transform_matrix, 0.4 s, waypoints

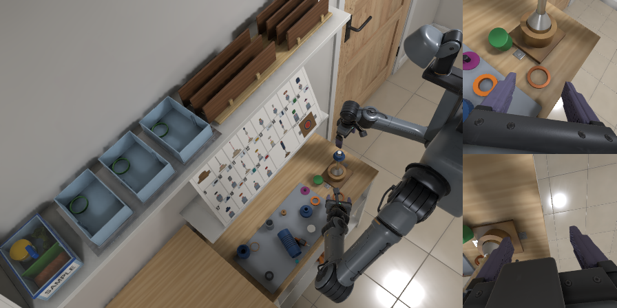R 450 -108 123, 0 0 -100, 0 -100 0, 94. L 306 147 72, 36 -61 -70, -87 -50 0, 75. Base. Camera -17 803 1694, 45 -28 -85, -72 -67 -16
right matrix: 1.000 0.000 0.000 0.450 0.000 -1.000 0.000 -0.108 0.000 0.000 -1.000 0.123; gripper: 0.094
left matrix: 0.352 -0.865 0.358 0.306 -0.610 -0.502 -0.614 0.147 0.710 -0.002 -0.704 0.072; gripper: 0.075
base: 0.000 0.000 0.000

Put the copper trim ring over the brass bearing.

right matrix: 1.000 0.000 0.000 0.451 0.000 -1.000 0.000 -0.108 0.000 0.000 -1.000 0.123
left matrix: 0.355 -0.865 0.354 0.327 -0.616 -0.501 -0.608 0.108 0.704 -0.003 -0.710 0.020
